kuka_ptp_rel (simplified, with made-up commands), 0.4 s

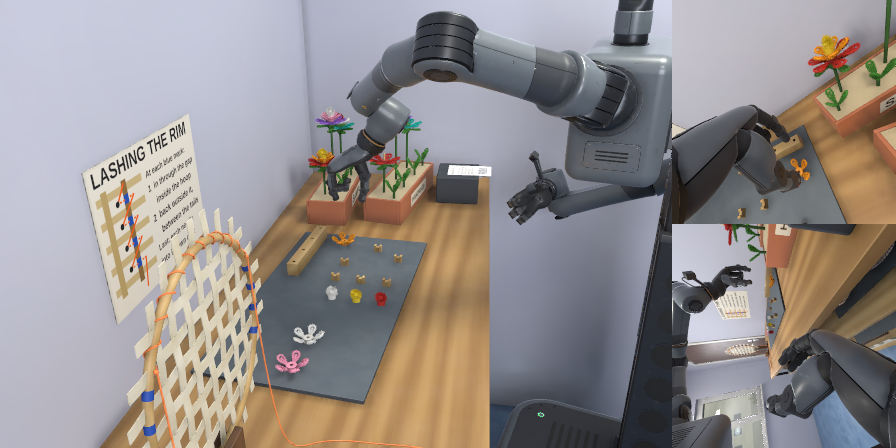R joints -43 15 -10 111 -75 83 -160, 217 -56 941, -34 83 44, 64 55 -53, 50, tips 17 13 124, 27 79 125, 6 80 125, -16 80 121. L joints 105 69 -113 104 -112 53 -93, 582 189 979, 0 -4 -100, -95 -31 1, 29, tips 17 -15 124, 26 -77 125, 6 -44 75, -13 -40 67. Torso joints 683. Base. Camera -25 1328 1491, 45 -79 -41, -88 -47 -5

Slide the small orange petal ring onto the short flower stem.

R: PTP_REL {A1 0.01, A2 -0.02, A3 -0.02, A4 -0.13, A5 0.00, A6 0.02, A7 -0.13}
R: GRIP(50.3)
L: PTP_REL {A1 -5.22, A2 -1.69, A3 -2.39, A4 -2.01, A5 -7.16, A6 -5.21, A7 1.46}
L: GRIP(29.4)
